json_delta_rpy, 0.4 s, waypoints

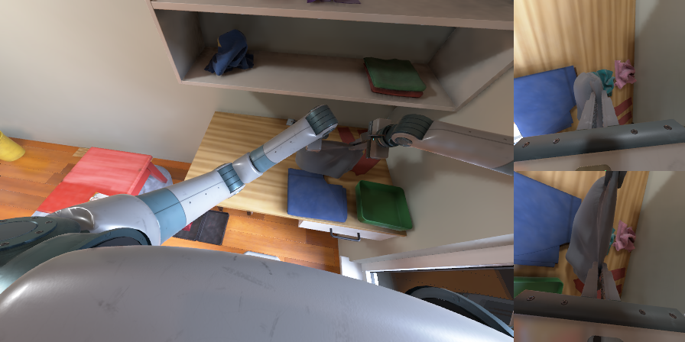R 658 -308 1081, 50 14 -86, 86 4 50, 7. L 651 -126 1082, 49 -8 -87, 87 5 49, 11. Base. Head 10 58. Camera 125 8 1642, 52 9 -85, 17 -98 0

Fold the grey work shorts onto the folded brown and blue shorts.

{"right": {"position": {"x": -13.8, "y": -0.4, "z": -20.6}, "rotation": {"roll": -0.1, "pitch": -0.1, "yaw": -0.3}, "grip": 0.04}, "left": {"position": {"x": -14.0, "y": 1.9, "z": -21.4}, "rotation": {"roll": 0.1, "pitch": -0.4, "yaw": -0.5}, "grip": 0.05}, "base": {"forward": 0.1, "left": 0.0, "turn_left": 0.0}}
